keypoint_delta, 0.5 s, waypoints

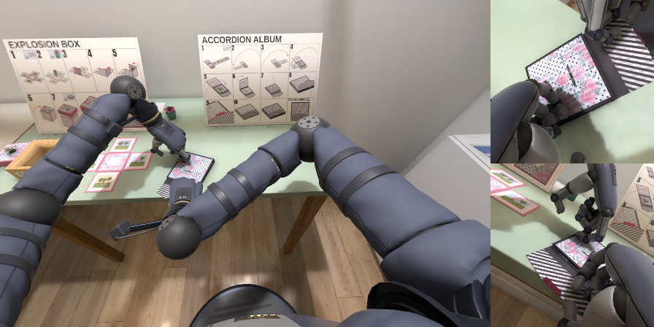R -178 472 267, -21 93 29, -10 -31 95, 5, tips 18 33 107, 18 61 107, 6 44 74, -10 40 66, -21 39 60. L -239 453 403, -28 96 6, -94 -29 18, 27, tips 17 -18 106, 16 -76 108, 6 -44 74, -10 -40 66, -21 -39 60. Head -10 50. Camera 469, 0 76 65, 100 0 0

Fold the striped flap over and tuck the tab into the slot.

R496490533511506441510519434t499501499i500501500m500500500r500500500l500500500 L501510501491496499499500498t500500500i498491503m500500500r500500500l500500500
